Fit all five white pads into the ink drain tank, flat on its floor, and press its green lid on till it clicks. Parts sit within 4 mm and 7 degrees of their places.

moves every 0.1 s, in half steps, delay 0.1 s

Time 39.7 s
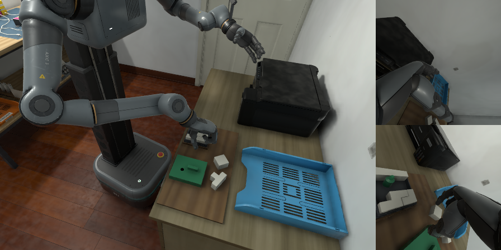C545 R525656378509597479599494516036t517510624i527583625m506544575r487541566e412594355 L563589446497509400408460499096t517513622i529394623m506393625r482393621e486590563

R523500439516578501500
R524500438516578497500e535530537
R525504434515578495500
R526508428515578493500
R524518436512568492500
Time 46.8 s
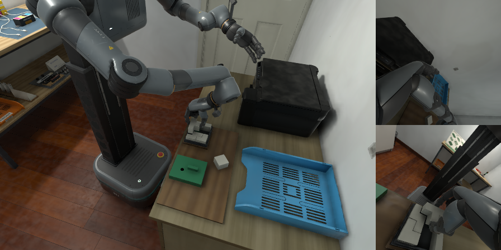C545 R516659412499600501411498545023t518518624i526572626m506544575r487541566e464582374 L563589446497509400408460499096t517513622i529394623m506393625r482393621e485590563

hold
hold
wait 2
R498502501499502503500
R499506503499504503500
R501510502
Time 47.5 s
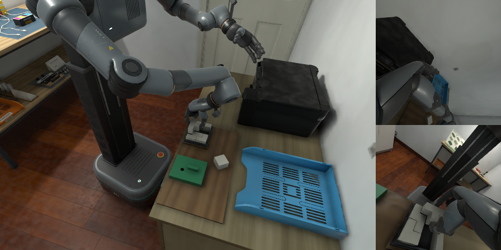C545 R516660412498600501411498546023t518518624i526572626m506544575r487541566e464582375 L563589446497509400408460499096t517513622i529394623m506393625r482393621e485590563

R500512500
R500518500
R500522500
R500522500
R500522500
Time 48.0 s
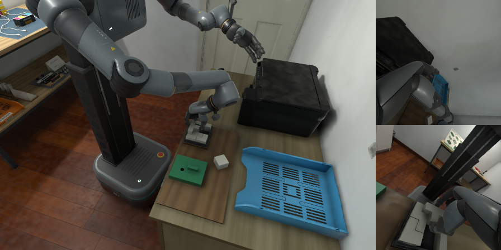C545 R516664413497600501412497547023t518518624i526572626m506544575r487541566e464583377 L563589446497509400408460499096t517513622i529394623m506393625r482393621e485590563

R500518500
R500512500
hold
hold
hold
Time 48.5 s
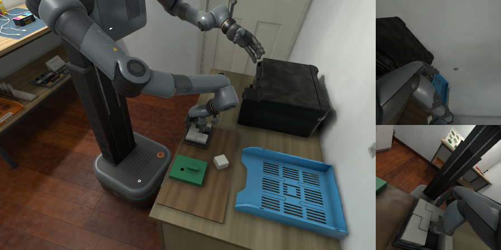C545 R516668413497600500412498547023t518518624i526572626m506544575r487541566e465585380 L563589446497509400408460499096t517513622i529394623m506393625r482393621e485590563

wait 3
Rt500499500i500497500
Rt499500500i500499500
Rt500499500i500501500
Rt500499500i500502500
Rt500498500i500503500
Rt500497500i500503500
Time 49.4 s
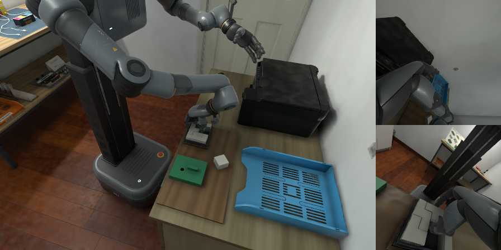C545 R516668413498600500412498547026t517516624i526574626m506544575r487541566e465585379 L563589446497509400408460499096t517513622i529394623m506393625r482393621e485590563

Rt500494500i501507499
Rt500497500i500505499
Rt500499500i500503499
Rt500501500
Ri500499500
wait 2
R500490500t500498500i500503500
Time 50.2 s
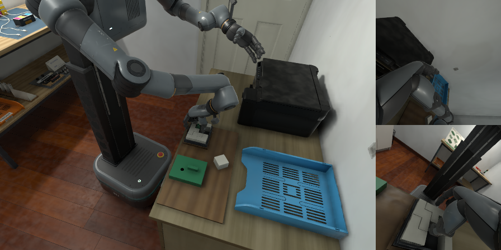C545 R516668413498600500412498547033t517512624i527580625m506544575r487541566e465585379 L563589446497509400408460499096t517513622i529394623m506393625r482393621e485590563

R501478497500504500500
R509458485500516500500
R515446471500530500500
R525454458500552500500e481480454
R528474450500572500500e472488453
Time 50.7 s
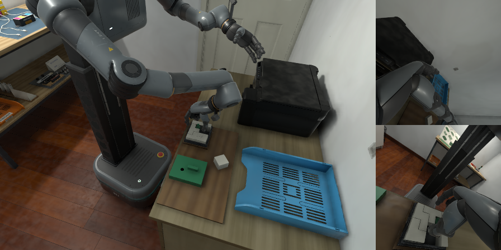C545 R518660410498600500418498557036t517511624i527582625m506544575r487541566e463582374 L563589446497509400408460500096t517513622i529394623m506393625r482393621e485590563

R529488447500580500500
R527494453500582500500
R524498456502582499500
R523498459502582499500
R523500459500580500500e446504463
